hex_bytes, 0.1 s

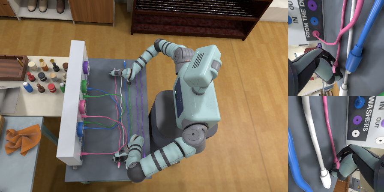R -48 1379 843, -6 76 65, -99 0 -10, 4, tips 15 27 89, 16 50 91, 5 37 59. L 16 1379 182, 0 75 -66, 100 0 -1, 4, tips 14 -27 89, 16 -50 91, 5 -37 59. Base. Camera 1382, 11 90 43, 99 -12 0

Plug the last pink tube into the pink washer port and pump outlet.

7C28037AA800800800FFF8047F18087F980A80D8008008007C17FD7A6800800800FFF7FE82E80C7FA7E18108008007EA800800800
